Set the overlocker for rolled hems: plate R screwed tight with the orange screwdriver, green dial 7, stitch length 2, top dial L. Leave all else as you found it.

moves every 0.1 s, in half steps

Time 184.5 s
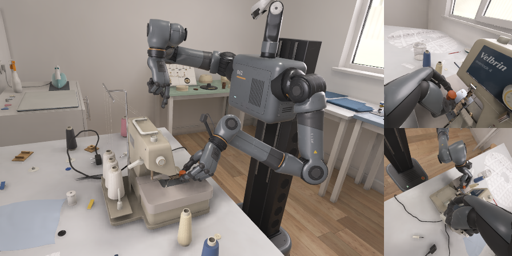C522 R467559476455583534554555436000t535577595i530610621m506540565r487538560e472531557 L501610420427568502489485598007t518470623i525438625m506455564r486457556e614613442

L500504500t500488497i499512496
hold
hold
hold
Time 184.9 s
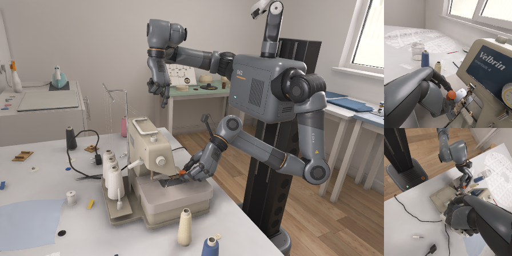C522 R467559476455583534554555436000t535577595i530610621m506540565r487538560e472531557 L501610420427568505493485599007t517470623i525438625m506455564r486457556e616612441

L500506496501516498500e519490480
L499506493501530498500
L499506493501536498500
L498506495500536500500
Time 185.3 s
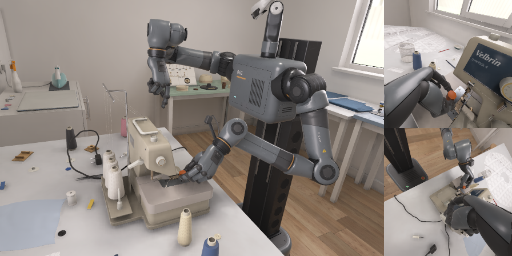C522 R467559476455583534554555436000t535577595i530610621m506540565r487538560e472531557 L500610420430569519512485598007t517470623i525438624m506455564r486457556e620609436

L498506495500536500500e534470461
L498504495500534500500
L500498496501522498500
L501494498
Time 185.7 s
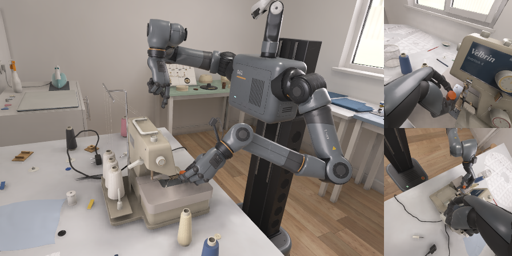C522 R467559476455583534554555436000t535577595i530610621m506540565r487538560e472531557 L501610419435569532530485594006t516470623i525438624m506455564r486457556e625604429

L500494504500488500500
L501494507499472502500
L501496507499466502500
L502498505500466500500t504488497
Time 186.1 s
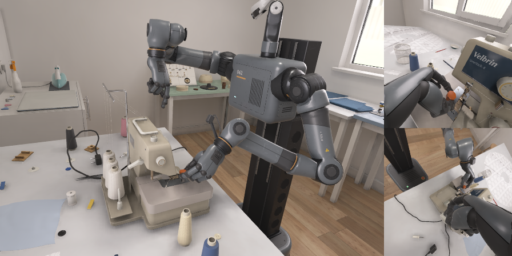C522 R467559476455583534554555436000t535577595i530610621m506540565r487538560e472531557 L501609420429568519512485598006t515469623i525438624m506455564r486457556e622608434

L502500505500466500500
L499500506500464500500e461520526
L499500506498464499500
L499500506498466499500
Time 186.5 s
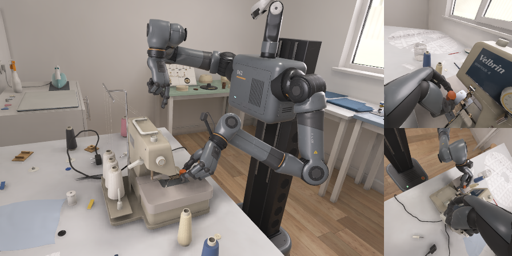C522 R467559476455583534554555436000t535577595i530610621m506540565r487538560e472531557 L501609420427568500486485598006t516470623i525438625m506455564r486457556e614612440

L499500506500466500500
L499500506500466500500
L499500506501464498500
L498500508501464498500e449506522
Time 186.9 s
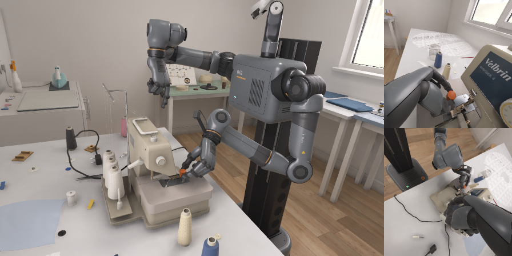C522 R467559476455583534554555436000t535577595i530610621m506540565r487538560e472531557 L501609421430569481461485591006t516470623i525438625m506455564r486457556e604615447

L497500507500466500500
L497500505500466500500
L497502505500466500500
L497504505500468500500
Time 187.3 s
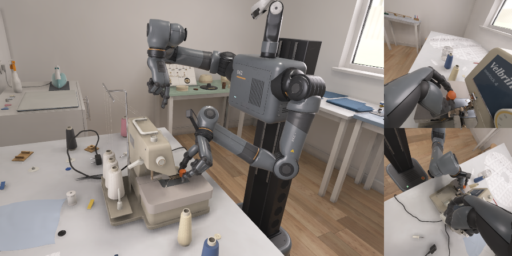C522 R467559476455583534554555436000t535577595i530610621m506540565r487538560e472531557 L500609421436568466442485580006t516470623i525438625m506455564r486457556e594615452

L498508504500478500500
L500510500500494500500
L502508496500514500500
L503504495501530498500
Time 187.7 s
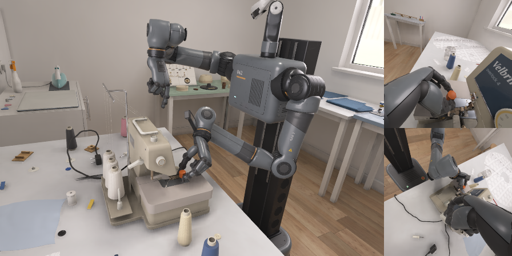C522 R467559476455583534554555436000t535577595i530610621m506540565r487538560e472531557 L500610421437568462437485576007t517470623i525438624m506455564r486457556e592615453

L503504493501536498500e550500466
L503504493500536500500
L501504494500536500500
L501504494501536498500
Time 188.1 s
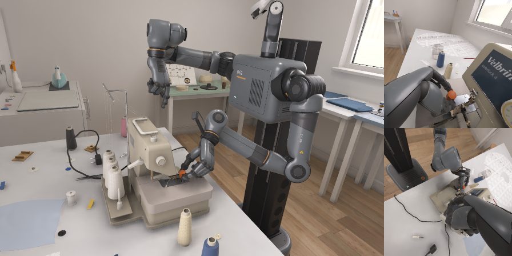C522 R467559476455583534554555436000t535577595i530610621m506540565r487538560e472531557 L500610421429568481461485591007t517470623i525438624m506455564r486457556e603615447

L501504494501536498500
L501506494500538500500
L501506494500538500500e552484465
L501504494500536500500
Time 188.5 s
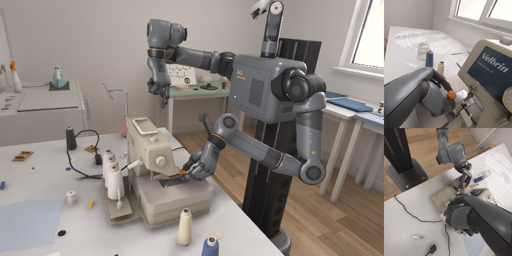C522 R467559476455583534554555436000t535577595i530610621m506540565r487538560e472531557 L501610420427568500486485598007t517470623i525438624m506455564r486457556e612613441

L501504494501536498500
L499504493501538498500
L498506495500538500500e540474464
L498506495500536500500
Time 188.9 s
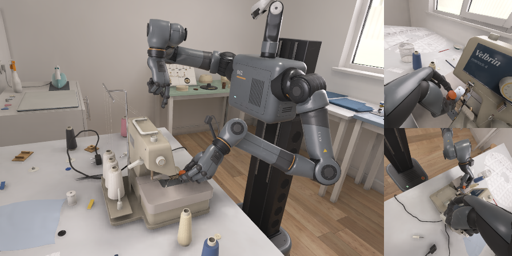C522 R467559476455583534554555436000t535577595i530610621m506540565r487538560e472531557 L500610420430568519512485598007t517470623i525438624m506455564r486457556e620609435

L499504493500536500500
L498504495500534500500
L499498497500522500500
L500494500501506498500
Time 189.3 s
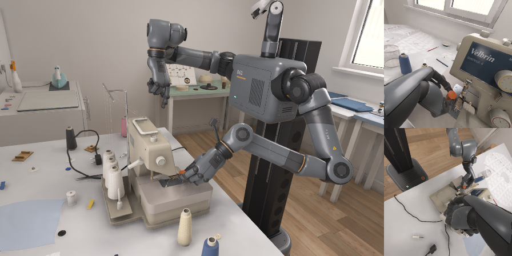C522 R467559476455583534554555436000t535577595i530610621m506540565r487538560e472531557 L500610419435569532530485594007t517470623i525438625m506455564r486457556e625604428

L501492503500488500500
L502494505500474500500
L503498508500466500500e474524527
L501498507500464500500
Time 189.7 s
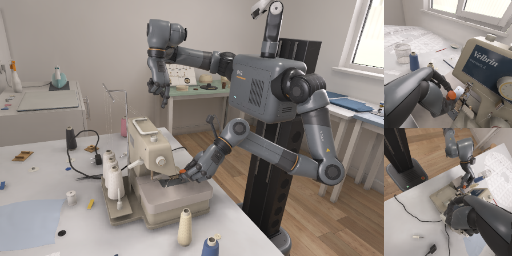C522 R467559476455583534554555436000t535577595i530610621m506540565r487538560e472531557 L501609420430569519512485598007t516470623i525438625m506455564r486457556e622607432

L500500504500464500500
L499500506500466500500
L499500506498466499500
L499498506498468499500
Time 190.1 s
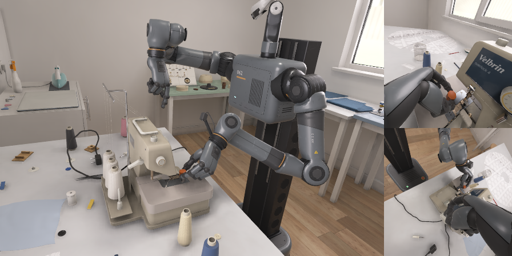C522 R467559476455583534554555436000t535577595i530610621m506540565r487538560e472531557 L501609420427569500486485598007t516470623i525438625m506455564r486457556e614612439

L500500504500480500500
hold
L500502500500498500500
L500500500
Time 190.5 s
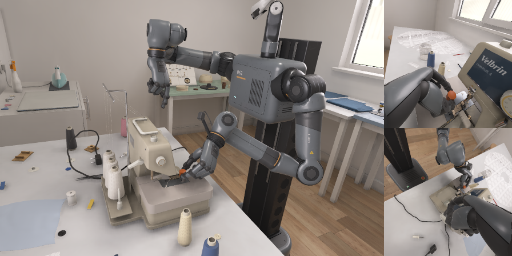C522 R467559476455583534554555436000t535577595i530610621m506540565r487538560e472531557 L500609420427569496480485597007t516470623i525438625m506455564r486457556e611613441

hold
L500500500500498500500
L501500503500486500500
L500500504500474500500e465506517
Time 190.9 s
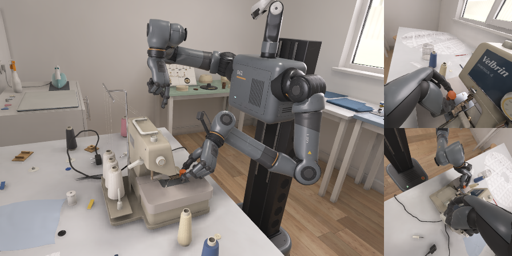C522 R467559476455583534554555436000t535577595i530610621m506540565r487538560e472531557 L501609420428568491473485595007t516470623i525438625m506455564r486457556e609614442

L499498506500466500500
L497500505500464500500
L497500505500464500500t504488497
L497500505500466500500
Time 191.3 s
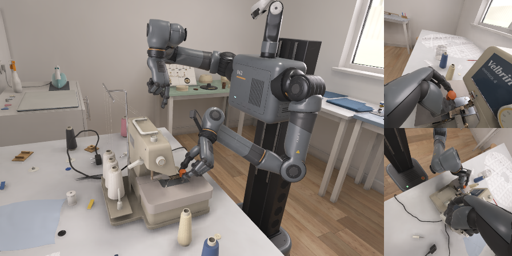C522 R467559476455583534554555436000t535577595i530610621m506540565r487538560e472531557 L500609421433568472449484585007t517470623i525438625m506455564r486457556e599615448

L497500507500466500500e452500521
L497504505500468500500
L498508504500480500500
L500510500
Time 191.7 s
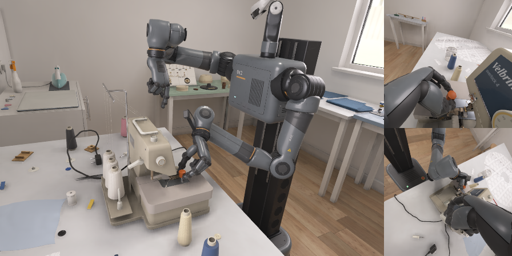C522 R466559476455583534554555436000t535577595i530610621m506540565r487538560e472531557 L500610421439568460435484574007t517470623i525438625m506455564r486457556e591615452

L504508497501512498500
L504504495501528498500
L503504495500536500500
L503504495500538500500
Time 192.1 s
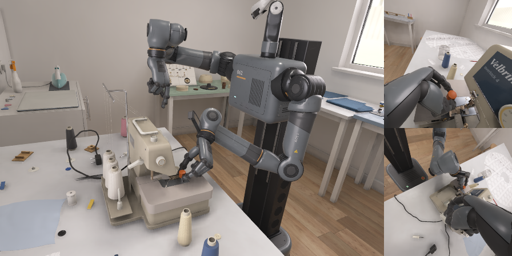C522 R467559476455583534554555436000t535577595i530610621m506540565r487538560e472531557 L500610421432568472450485585007t519470623i525438624m506455564r486457556e597615449

L503504493501538498500e552494465
L503504493501536498500e552490465
L501504494500536500500t500487496i499511496e551488469
L501504494500538500500
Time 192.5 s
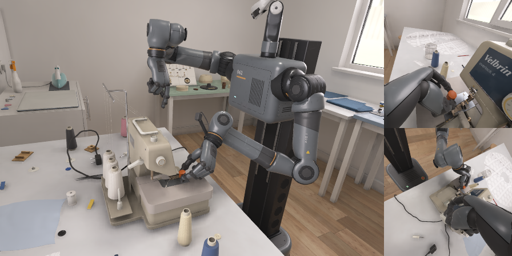C522 R467559476455583534554555436000t535577595i530610621m506540565r487538560e472531557 L500611420427568491474485595007t518470623i525438624m506455564r486457556e608614443

L501504494500538500500
L501504494501536498500
L501504494501536498500
L501504494500536500500e544476464
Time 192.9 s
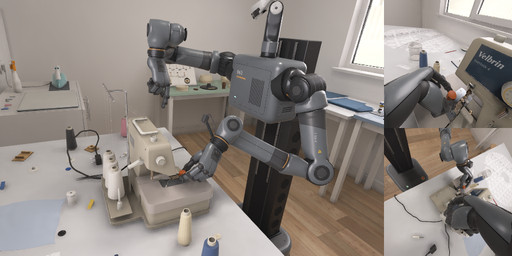C522 R467559476455583534554555436000t535577595i530610621m506540565r487538560e472531557 L500610420428569510499485599007t518470623i525439624m506455564r486457556e617610437

L501504494500536500500
L499504493500538500500
L499504493500536500500
L499504493500534500500
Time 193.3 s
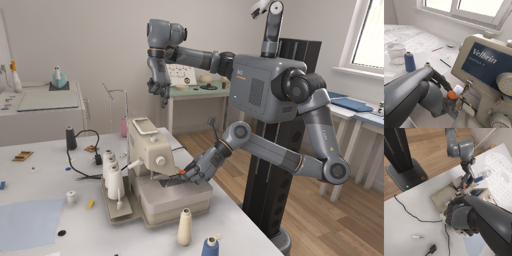C522 R467559476455583534554555436000t535577595i530610621m506540565r487538560e472531557 L500610419433568528525485596007t518470623i525439624m506455564r486457556e624605430

L500498496500522500500
L501494498
L500492500
L500492500
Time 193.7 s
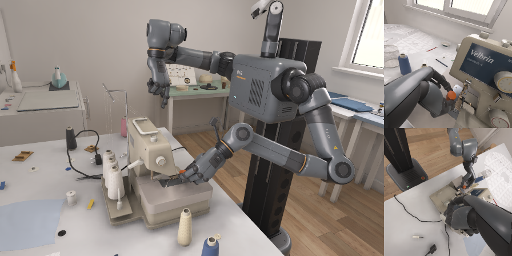C522 R467559476455583534554555436000t535577595i530610621m506540565r487538560e472531557 L500609419435568533531485594007t516470623i525439624m506455564r486457556e626603427

L504494502500490500500
L506496501500480500500e491512514
L508500502498472499500
L508500502498468499500
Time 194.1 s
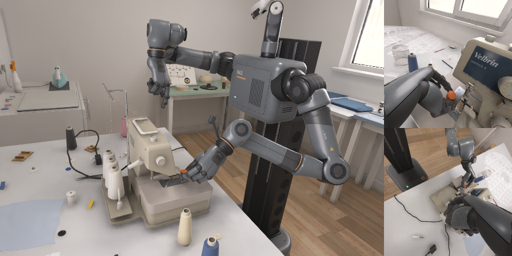C522 R467559476455583534554555436000t535577595i530610621m506540565r487538560e472531557 L502609419431569522516485598007t516470623i525439624m506455564r486457556e624605430

L509498504500462500500
L510498503500460500500
L510500503500456500500e461522530
L508500502500454500500
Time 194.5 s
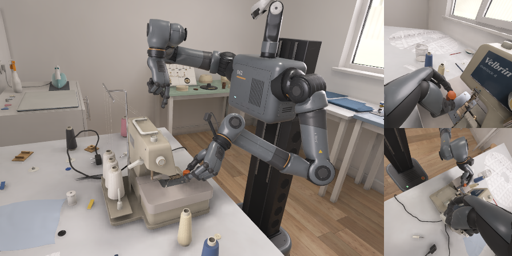C522 R467559476455583534554555436000t535577595i530610621m506540565r487538560e472531557 L504609418427568499485485598007t516470623i525438624m506455564r486457556e617610437

L508498502500454500500
L508498502500454500500
L507498503500456500500
L505500503499458497500
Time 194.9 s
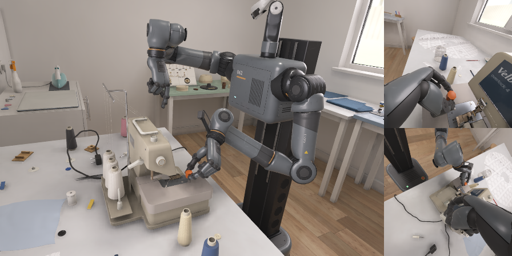C522 R467559476455583534554555436000t535577595i530610621m506540565r487538560e472531557 L505608418430568478457484589007t516470623i525438624m506455564r486457556e606614445

L504500500499460497500e448510539
L504498500500464500500e453508546
L504498502500470500500t504488497
L504498502500476500500
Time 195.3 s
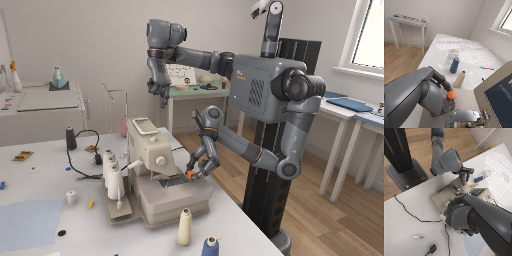C522 R467559476455583534554555436000t535577595i530610621m506540565r487538560e472531557 L507608418440568459434485573007t516470623i525438624m506455564r486457556e596616453

L503498499500486500500
L501500498
hold
hold
hold
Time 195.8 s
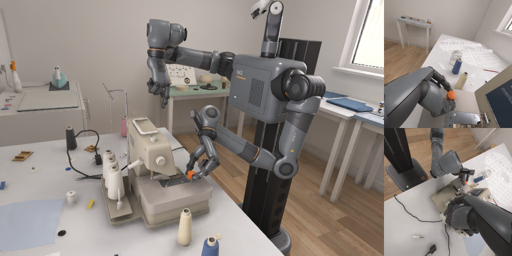C522 R467559476455583534554555436000t535577595i530610621m506540565r487538560e472531557 L507608417441569457431485571007t517470623i525438624m506455564r486457556e594616454

L487502509
L472502516
L466504519
L469508518
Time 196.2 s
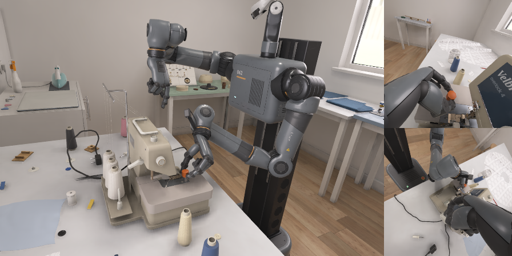C522 R466559476455583534554555436000t535577595i530610621m506540565r487538560e472531557 L501609420441569457431485571007t517470623i525438624m506455564r486457556e590615455

L481512511
L494512504
L500508500
hold
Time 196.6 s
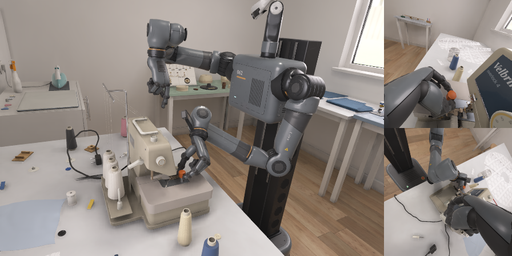C522 R467559476455583534554555436000t535577595i530610621m506540565r487538560e472531557 L500610421441568457431485571007t517470623i525438624m506455564r486457556e589615456

hold
hold
hold
L501506498
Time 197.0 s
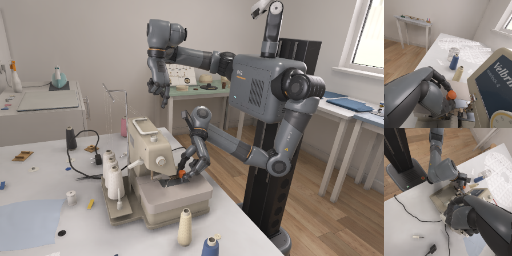C522 R467559476455583534554555436000t535577595i530610621m506540565r487538560e472531557 L500610421441568457431485571007t517470623i525438624m506455564r486457556e589615456

L501508498500502500500
L502506496500514500500
L503506495501530498500
L503506493501536498500e552502470
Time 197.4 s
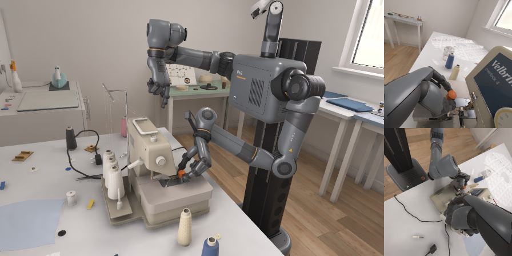C522 R467559476455583534554555436000t535577595i530610621m506540565r487538560e472531557 L500611421435568465441485580007t518470623i525438624m506455564r486457556e593616454

L503506493501538498500e554500466
L503506493500538500500e555498469
L503506493500538500500e554494471
L502506492501538498500e554490471
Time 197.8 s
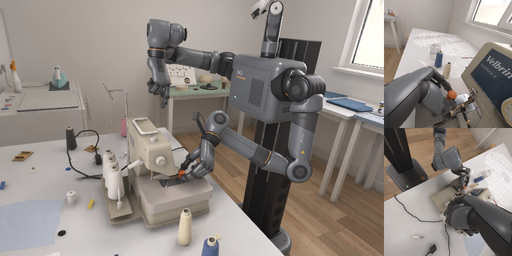C522 R467559476455583534554555436000t535577595i530610621m506540565r487538560e472531557 L500611420428568484465485593007t519470623i525439624m506455564r486457556e604615448

L502506492501538498500e552488470
L502506492501540498500t500487497i499510497e551486469
L501504494500536500500e545486471
L500500496500522500500
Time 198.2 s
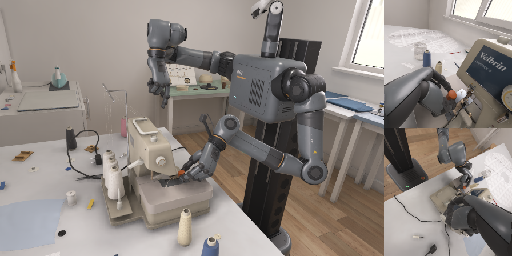C522 R467559476455583534554555436000t535577595i530610621m506540565r487538560e472531557 L500610420427568503490485598007t518470623i525438624m506455564r486457556e614612441

L502494496
L501492498
L500492500
L504494502500492500500
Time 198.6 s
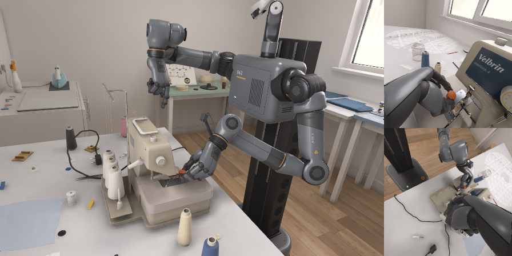C522 R466559476455583534554555436000t535577595i530610621m506540565r487538560e472531557 L500609420427568504491485598006t516469623i525438625m506455564r486457556e614612440

L506496501500480500500
L509500500500470500500
L509500500500466500500
L511500501500462500500e462510524
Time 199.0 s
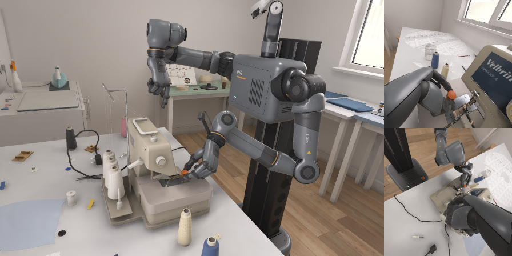C522 R467559476455583534554555436000t535577595i530610621m506540565r487538560e472531557 L502609419428568488470485594006t516469623i525438625m506455564r486457556e610614445

L513498502500458500500e456508523
L513498500498456499500
L511498501498458499500
L509498500500460500500
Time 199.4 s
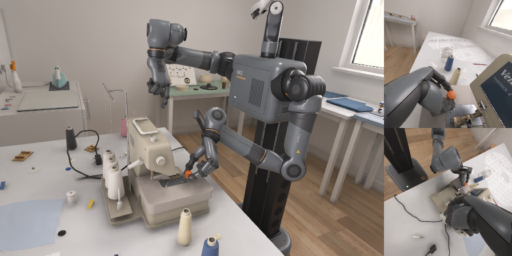C522 R467559476455583534554555436000t535577595i530610621m506540565r487538560e472531557 L505609418435568466442485580006t516469623i525438625m506455564r486457556e600616451

L507498499500464500500
L507498499501468498500
L506498501501476498500
L503498499500486500500
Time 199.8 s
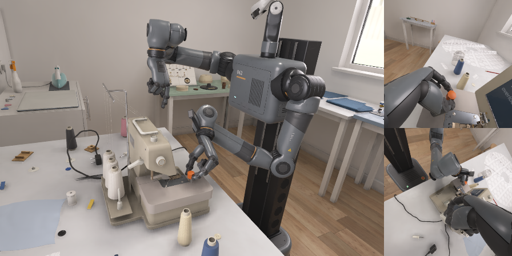C522 R467559476455583534554555436000t535577595i530610621m506540565r487538560e472531557 L507608418444569453426485566006t516469623i525438625m506455564r486457556e592616456

hold
hold
hold
hold
R500498500 L500502500e503496493
